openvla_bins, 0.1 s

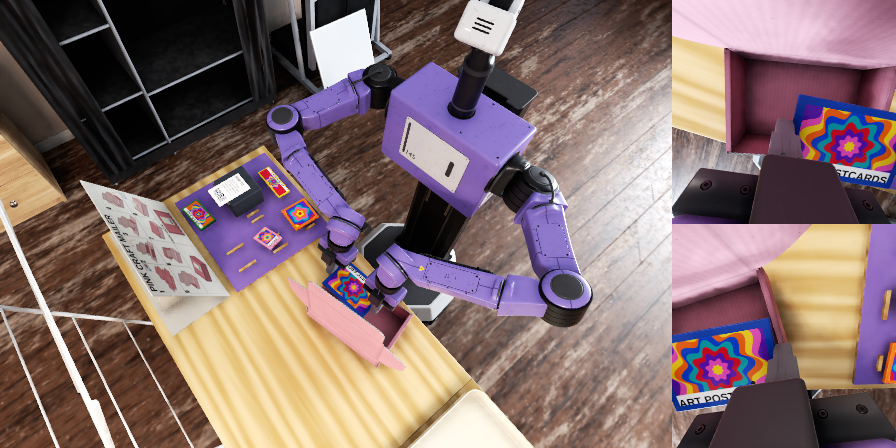R -11 124 1160, -17 60 78, -73 -61 31, 0. L 106 221 1106, -15 62 77, -74 -59 33, 0. Base. Camera 2000, 2 -50 -87

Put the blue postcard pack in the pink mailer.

128 128 128 128 128 128 0 128 128 128 128 128 128 0 128 128 130
